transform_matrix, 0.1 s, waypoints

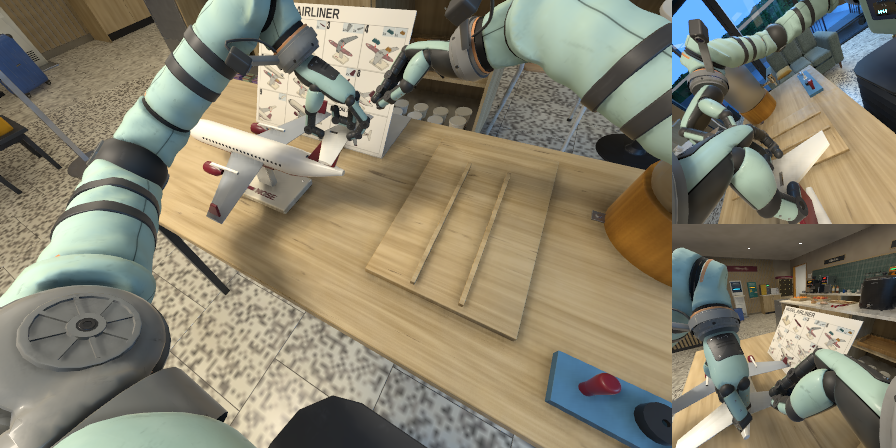R 533 220 247, -48 57 -67, 77 64 0, 0, tips 11 33 103, 18 40 105, 3 41 105. L 473 265 204, -15 -1 -99, -29 96 3, 22, tips 13 -15 91, 14 -62 91, 5 -38 55. Base. Head 32 42. Camera 170 46 471, 48 39 -79, 52 -85 -11
right matrix: -0.427 0.767 -0.479 0.533 0.511 0.642 0.572 0.220 0.746 -0.001 -0.666 0.247; gripper: 0.000; thumb: 0.011 0.033 0.103; index: 0.018 0.040 0.105; middle: 0.003 0.041 0.105
left matrix: -0.945 -0.292 -0.148 0.473 -0.293 0.956 -0.014 0.265 0.146 0.030 -0.989 0.204; gripper: 0.022; thumb: 0.013 -0.015 0.091; index: 0.014 -0.062 0.091; middle: 0.005 -0.038 0.055
base: 0.000 0.000 0.000
head: 0.558 0.733

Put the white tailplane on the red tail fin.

right matrix: -0.426 0.769 -0.477 0.533 0.515 0.639 0.571 0.219 0.744 -0.002 -0.668 0.248; thumb: 0.012 0.037 0.103; index: 0.019 0.041 0.105; middle: 0.004 0.040 0.104
left matrix: -0.945 -0.292 -0.148 0.474 -0.293 0.956 -0.014 0.265 0.145 0.030 -0.989 0.199; gripper: 0.018; thumb: 0.013 -0.017 0.090; index: 0.014 -0.060 0.090
base: 0.000 0.001 0.000
head: 0.556 0.733
